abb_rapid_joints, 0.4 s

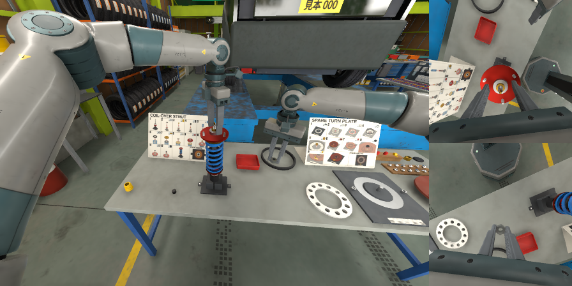R joints 107 45 -102 104 -79 87 -86, 594 -254 252, -1 0 -100, 59 81 -1, 23. L joints 120 8 -110 74 -58 85 -5, 650 -2 372, 0 0 -100, -90 -44 0, 62. Torso joints 682. Base. Head 0 36. Camera 144 -1 663, 81 0 -59, 0 -100 0
T_ROB_R: MoveAbsJ [106.8,44.9,-102.2,104.4,-78.7,87.3,-86.2], vmax, fine, tool0;
T_ROB_R: g_MoveTo 23.1;
T_ROB_L: MoveAbsJ [120.2,8.5,-110.0,74.1,-57.5,85.3,-5.1], vmax, fine, tool0;
T_ROB_L: g_MoveTo 61.8;
Set_torso [682.5];
Set_base [0.0,0.0,0.0];
Set_head [0.0,35.9];

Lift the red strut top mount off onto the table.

T_ROB_R: MoveAbsJ [97.8,45.9,-107.0,106.1,-88.5,77.6,-66.6], vmax, fine, tool0;
T_ROB_R: g_MoveTo 0.0;
T_ROB_L: MoveAbsJ [119.5,8.8,-110.4,75.1,-58.1,84.2,-4.6], vmax, fine, tool0;
T_ROB_L: g_MoveTo 27.8;
Set_base [0.0,-0.1,0.0];
